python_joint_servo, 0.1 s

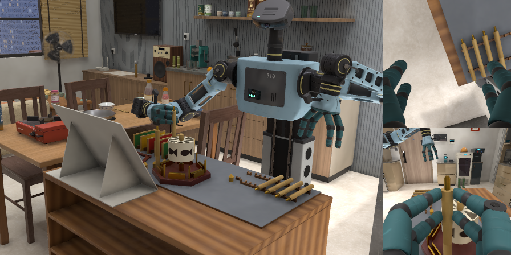R joints 14 43 -5 98 130 -75 16, 466 -171 212, 10 100 -1, 100 -10 1, 10, tips 19 -13 130, 19 14 131, -19 13 131, -19 -13 131. L joints 83 88 -62 112 97 -99 94, 413 399 239, 16 -7 -98, -36 -93 1, 107, tips 19 61 131, 19 -61 131, -19 -61 131, -19 61 131. Torso joints 694. Base. Camera 1582 962 590, -71 -66 -25, -68 73 2
right.servo_j([0.237, 0.750, -0.094, 1.709, 2.277, -1.313, 0.273])
right.gripper.move(0.010)
right.move_thumb(0.019, -0.013, 0.130)
right.move_index(0.019, 0.014, 0.131)
right.move_middle(-0.019, 0.013, 0.131)
right.move_ring(-0.019, -0.013, 0.131)
left.servo_j([1.442, 1.539, -1.076, 1.954, 1.700, -1.735, 1.643])
left.gripper.move(0.107)
left.move_thumb(0.019, 0.061, 0.131)
left.move_index(0.019, -0.061, 0.131)
left.move_middle(-0.019, -0.061, 0.131)
left.move_ring(-0.019, 0.061, 0.131)
torso.move(0.694)
base.move(0.000, 0.000, 0.000)

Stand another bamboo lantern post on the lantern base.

right.servo_j([0.226, 0.739, -0.100, 1.692, 2.269, -1.320, 0.248])
right.gripper.move(0.000)
right.move_thumb(0.019, -0.003, 0.126)
right.move_index(0.019, -0.005, 0.122)
right.move_middle(-0.019, -0.006, 0.122)
right.move_ring(-0.019, 0.006, 0.122)
left.move_thumb(0.019, 0.062, 0.131)
left.move_ring(-0.019, 0.062, 0.131)
